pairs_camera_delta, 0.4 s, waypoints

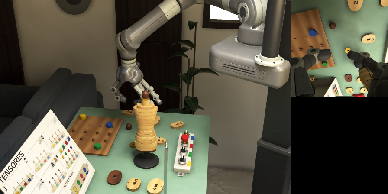R -66 24 1770, 2 89 45, 91 17 -37, 36, tips 0 -31 158, 30 124 157, 0 28 160, -30 124 157. Base. Camera 981, -1 -89 -45

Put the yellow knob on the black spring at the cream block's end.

position x=-123 y=-60 z=+46 rotation rx=-0.4 ry=-18.8 rz=-8.7 grip=+1 thumb thumb_x=+0 thumb_y=-1 thumb_z=-1 index index_x=+0 index_y=+0 index_z=+0 middle middle_x=+0 middle_y=+0 middle_z=-1 ring ring_x=+0 ring_y=+0 ring_z=+0 | base forward=+0 left=+0 turn_left=+0.0
